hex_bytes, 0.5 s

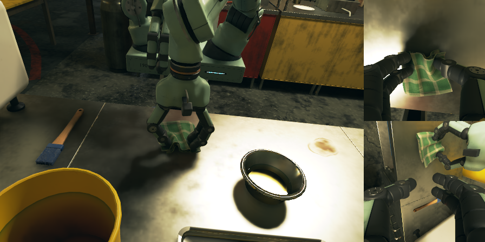R -36 263 597, -5 82 -57, -7 -57 -82, 30, tips 0 -27 177, 15 25 178, -15 26 178. L 27 387 437, 1 100 0, -99 1 -15, 42, tips 0 29 175, 15 -36 177, -15 -35 177. Camera 1210, 5 60 80, 100 -9 0

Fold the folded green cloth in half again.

7FF7FF800800800800CCC8008008008008008008008008007EE81275974A7F0877B898008008008007F980D800800800
